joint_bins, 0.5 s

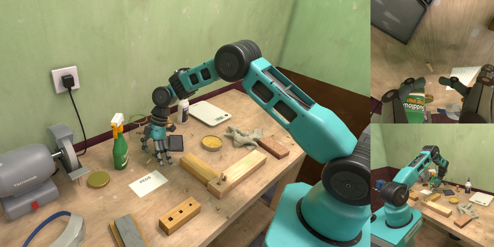R joints 9 58 77 -28 42 -157, 608 22 851, 3 34 -94, -98 21 4, 21, tips 0 -19 108, 19 86 109, 0 17 109, -19 82 112. Camera 148 597 1466, 41 -73 -54, -85 -52 7

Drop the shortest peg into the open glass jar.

127 134 124 129 125 127 50 128 128 128 128 128 128 128 128 128 128 128 128
